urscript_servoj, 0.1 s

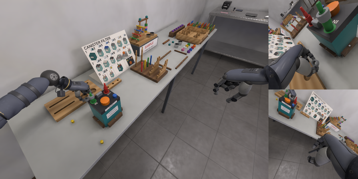R joints 111 101 -93 127 101 -70 -5, 384 -369 292, 0 0 -100, 85 52 1, 17, tips 15 24 124, 15 70 125, 7 43 74, -10 40 66, -22 39 60. L joints 61 46 -66 75 96 -59 -45, 607 232 84, -1 0 -100, -46 89 0, 12, tips 16 -27 124, 16 -63 125, 7 -44 67, -9 -40 59, -21 -39 54. Torso joints 770. Base. Head -6 46. Camera 130 -8 623, 69 -7 -72, -10 -99 0
servoj([1.9444, 1.7640, -1.6188, 2.2079, 1.7613, -1.2200, -0.0835]) # right
rq_move(209) # right
set_thumb([0.015, 0.024, 0.124]) # right
set_index([0.015, 0.070, 0.125]) # right
set_middle([0.007, 0.043, 0.074]) # right
set_ring([-0.010, 0.040, 0.066]) # right
set_little([-0.022, 0.039, 0.060]) # right
servoj([1.0728, 0.7989, -1.1594, 1.3090, 1.6745, -1.0307, -0.7801]) # left
rq_move(224) # left
set_thumb([0.016, -0.027, 0.124]) # left
set_index([0.016, -0.063, 0.125]) # left
set_middle([0.007, -0.044, 0.067]) # left
set_ring([-0.009, -0.040, 0.059]) # left
set_little([-0.021, -0.039, 0.054]) # left
set_torso([0.770])
set_base([0.000, 0.000, 0.0000])
set_head([-0.1002, 0.7988])

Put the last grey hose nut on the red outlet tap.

rq_move(208) # right
set_thumb([0.015, 0.025, 0.124]) # right
set_middle([0.006, 0.043, 0.074]) # right
servoj([1.1548, 0.7548, -1.1894, 1.3310, 1.5136, -0.9821, -0.4201]) # left
rq_move(255) # left
set_thumb([0.016, -0.037, 0.122]) # left
set_index([0.017, -0.054, 0.122]) # left
set_middle([0.007, -0.044, 0.065]) # left
set_ring([-0.010, -0.041, 0.058]) # left
set_little([-0.021, -0.040, 0.053]) # left
set_base([0.000, 0.000, -0.0001])
set_head([-0.1029, 0.7984])
